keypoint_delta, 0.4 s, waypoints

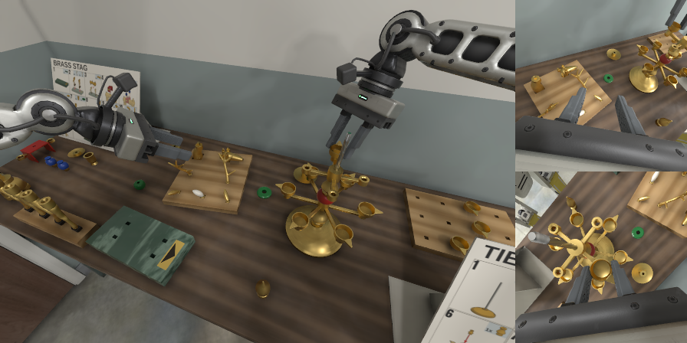R 175 283 354, -31 93 -21, -56 0 83, 33. L -169 291 364, 65 64 40, 53 0 -85, 50. Base. Head 8 45. Camera 529, 0 71 71, 100 0 0

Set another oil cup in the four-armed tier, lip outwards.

R502500500495500508505500492 L500500500 B500500500 E503500
